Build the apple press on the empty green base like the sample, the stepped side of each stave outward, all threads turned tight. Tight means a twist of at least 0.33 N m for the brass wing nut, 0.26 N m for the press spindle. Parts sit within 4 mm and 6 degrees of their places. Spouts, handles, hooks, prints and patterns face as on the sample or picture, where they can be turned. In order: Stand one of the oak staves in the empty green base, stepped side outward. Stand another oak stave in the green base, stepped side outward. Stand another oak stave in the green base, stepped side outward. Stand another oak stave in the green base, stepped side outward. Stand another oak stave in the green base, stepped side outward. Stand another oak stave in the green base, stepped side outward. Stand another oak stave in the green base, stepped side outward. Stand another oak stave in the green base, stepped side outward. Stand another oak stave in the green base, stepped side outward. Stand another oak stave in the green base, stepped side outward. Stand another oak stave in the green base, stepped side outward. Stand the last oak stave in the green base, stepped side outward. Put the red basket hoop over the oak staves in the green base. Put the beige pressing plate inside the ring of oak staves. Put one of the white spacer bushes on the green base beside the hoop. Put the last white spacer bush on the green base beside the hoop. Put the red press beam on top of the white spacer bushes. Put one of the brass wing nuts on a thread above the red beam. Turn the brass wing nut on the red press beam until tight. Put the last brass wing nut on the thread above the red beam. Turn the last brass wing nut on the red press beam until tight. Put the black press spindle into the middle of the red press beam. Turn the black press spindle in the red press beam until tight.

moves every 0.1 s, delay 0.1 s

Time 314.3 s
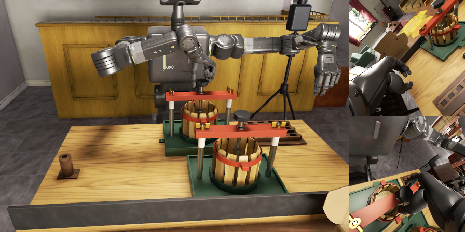C528 R529600514500600500569500572067t515506625i524587626m506588626r490540566l478539560e441573494 L638599490500600500519500598019t515471625i524436626m507436626r490460566l479461560e642577586

R499499501500478500500t500503500i500497500m500495500
R498499500499490500500t500504500
Ri500497500m500495500
Rt500504500i500496500m500494500
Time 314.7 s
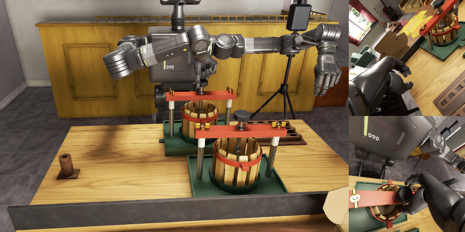C528 R530599514500600500541500591062t515508625i524585626m506584626r490540566l478539560e450575494 L638599491499600500519500598019t515471625i524436626m507436626r490460566l479461560e642577587

R499499501500500500500t500504500i500496500m500494500
Rt500504500i500496500m500494500
Rt500504500i500495500m500500499
Rt500504500i500495500
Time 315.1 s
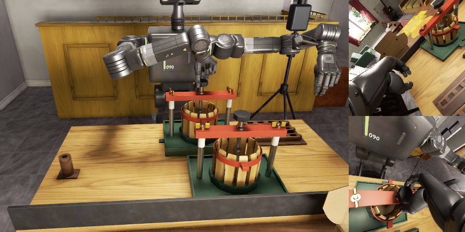C528 R529599515500600500541500591053t515513625i524581626m506579626r490540566l478539560e450575494 L638599491499600500519501598019t515471625i524436626m507436626r490460566l479461560e642577587

Rt500499500i500494500
Rt500510499i499495499m500493499r500500499l500500499
Rt502524495i499488497m500486497r500500497l501500498
Rt503536490i498481496m499481495l501500497
R499500500500504500500t503536490i498481496r500500497
R499500500500514500500t503537489i498479496m500480494r500500497l501500497
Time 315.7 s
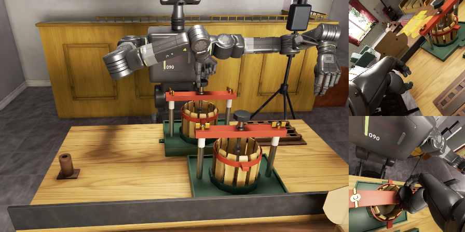C528 R529599515500600500541500591046t515516624i524577625m506578625r490540563l479539557e450575494 L638599491499600500519501598019t515471625i524436626m507436626r490460566l479461560e642577587

R499500501500526500500m500480494
R499500501499537500500r500500497l500501498e467488503
R499500500499545499500l500500498
R499500500500548499500i497481495r499500497l500500498
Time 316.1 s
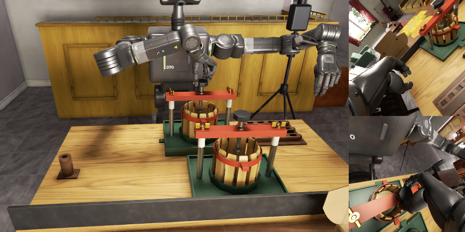C528 R529599515499600499574501567046t514516625i525576626m506577625r491540560l479540554e442573494 L638599491499600500519501598019t515471625i524436626m507436626r490460566l479461560e642577586

R499500500500549499500
R499500500500548500500
R500500500500548500500t504537488r500501499l500501499e489459512
R500500500500547499500
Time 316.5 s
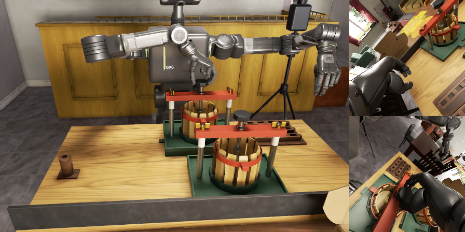C528 R530600515499600500600501504046t514516625i524576625m506577625r490540558l479539553e430562498 L638599491499600499519501598019t515471625i524436626m507436626r490460566l479461560e642578586

R499500500500547499500
R499500500500548500500r500501499l500501499
R500500500500549500500
R500499500500550499500e541464513
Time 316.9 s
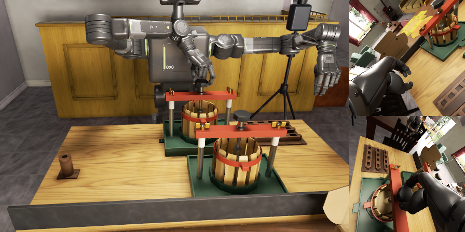C528 R530600515499600500581500441046t515516624i524576625m506577625r490541557l478541551e433546503 L638599491499600500519501598019t515471625i524436626m507436626r490460566l479461560e642577586

R499499500500547499500t505537489r500502499l500501500
R499499499500538500500
R499499499500528500500
R498499499500516499500t510538489
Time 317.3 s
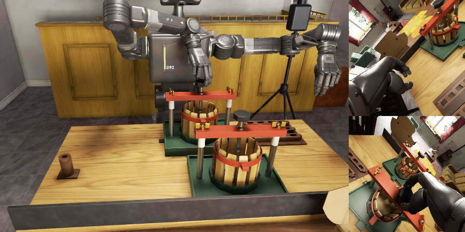C528 R530600515500600500534500406046t510516624i525575625m507578625r490543556l478542551e448534508 L638599491499600499519501598019t515471625i524436626m507436626r490460566l479461560e642578586

hold
Rt515538488i496482496
hold
Rt516538488m498479493
R497499499500504500500
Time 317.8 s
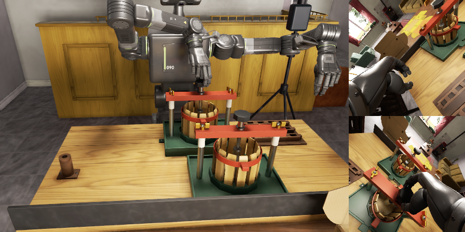C528 R531600515500600499527499404045t508516624i525575625m508578625r490543556l478542551e452533509 L638599491499600499519501598019t515471625i524436626m507436626r490460566l479461560e642578586

R497499499500508500500t517538488
R497499499501510500500
R497499499501511500500t519538488m497478493
R496499499500509500500
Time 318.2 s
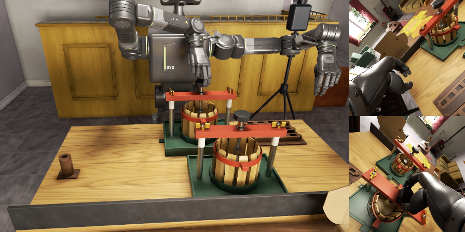C528 R531600515501600499521499402045t508517624i525574625m508578625r490543556l478542551e453532509 L638599491499600499519501598019t515471625i524436626m507436626r490460566l479461560e642578586

Rt520538488
hold
Rt520539487m499479493
hold
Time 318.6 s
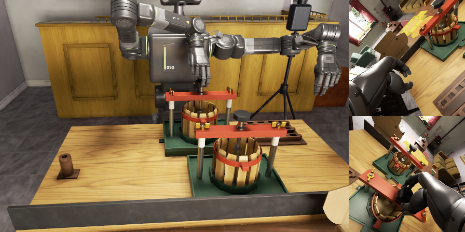C528 R530600515501600499516499401045t511516624i526575625m506577625r490543556l478542551e455532510 L638599491500600500519501598019t515471625i524436626m507436626r490460566l479461560e642578586

Rt513526494i497488497m499487496
Rt503506500i499497500m500497500
Rt500499500i500501500m500501500
Rt500499500i500501500m500501500
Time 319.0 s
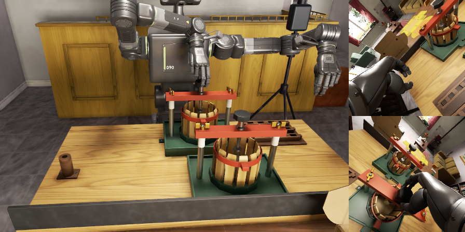C528 R530600515500600499515499401047t511515624i526576625m506578625r490543556l478542551e455532510 L638599491499600500519501598019t515471625i524436626m507436626r490460566l479461560e642578586

Rt500499500i500502500m500502500
R499500500t500498500i500502500m500502500
Rt502493500i499506500m500506500r500499502l500499501
Rt503493500i498508500m500508500r500497503l501498505
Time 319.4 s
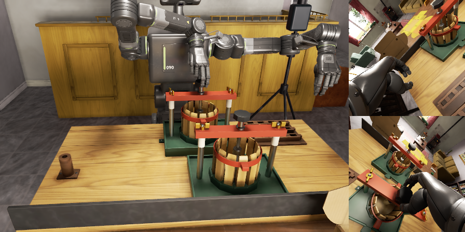C528 R530600515500600499513499401052t511512624i526579625m506581625r490543556l478542551e455531510 L638599491499600500519501598019t515471625i524436626m507436626r490460566l479461560e642578586

Rt503496500i498506500m500505500r500499505l500499503
Rm500501500r500499503l501499505
R499497500t501501500r500500502l501499504
R498489500t501501500m500499500r500500502e499493505
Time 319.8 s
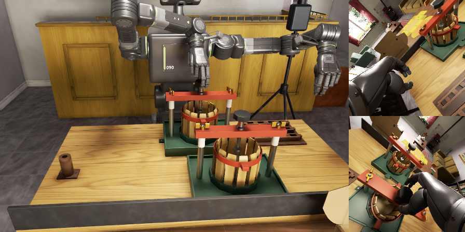C528 R530600515500600499513499401064t514507624i524586625m506586625r490541561l478540556e455531510 L638599491499600500519501598019t515471625i524436626m507436626r490460566l479461560e642578586

R494480500r500500502l500500502
R483475499r500500502
R470474496r500500502l500500501
R456474494500501500500r500500502
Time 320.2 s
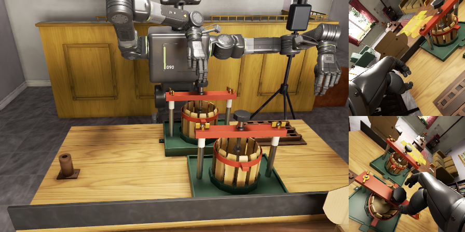C528 R526592514500600499513499401063t515508624i524586625m506586625r490541563l478540559e451528512 L638599491499600500519501598019t515471625i524436626m507436626r490460566l479461560e642577586

R446475493r500500502
R443477492
R446479493r500499501
R456483495501501501500e454507516
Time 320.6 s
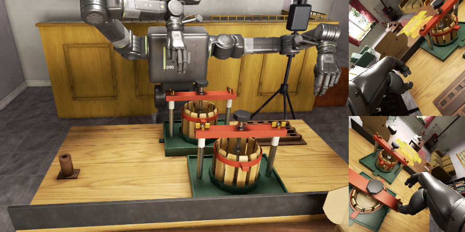C528 R504582511501600499512499401063t515508624i524586625m506586625r490541565l479539559e427529515 L638599491499600499519501598019t515471625i524436626m507436626r490460566l479461560e642577586

R468490496e468505514
R482501497
R491508499
hold
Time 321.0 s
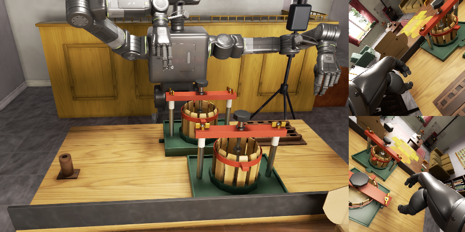C528 R493580510500600500512500401063t515508624i524586625m506586625r490540566l479539559e412532520 L638599491499600499519501598019t515471625i524436626m507436626r490460566l479461560e642577586

R498502499
hold
hold
hold
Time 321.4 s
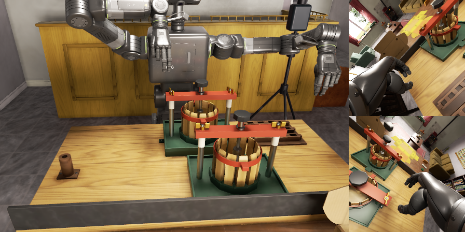C528 R493581510500600500511500401063t515508624i524586625m506586625r490540566l479539559e411533520 L638599491499600500519501598019t515471625i524436626m507436626r490460566l479461560e642577586

hold
hold
hold
hold
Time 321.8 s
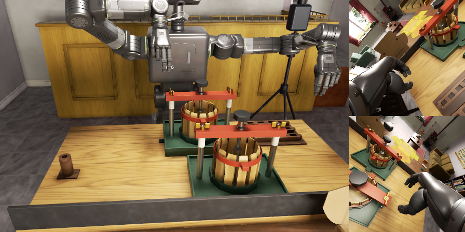C528 R493581510500600500511500401063t515508624i524586625m506586625r490540566l479539559e411533520 L638599491499600500519501598019t515471625i524436626m507436626r490460566l479461560e642577586

hold
hold
hold
hold
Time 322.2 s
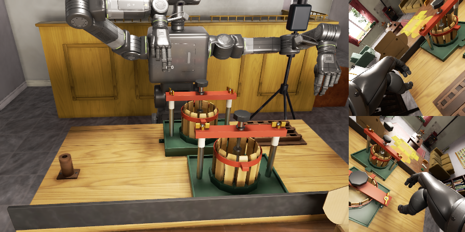C528 R493581510500600500511500401063t515508624i524586625m506586625r490540566l479539559e411533520 L638599491499600500519501598019t515471625i524436626m507436626r490460566l479461560e642577586

done
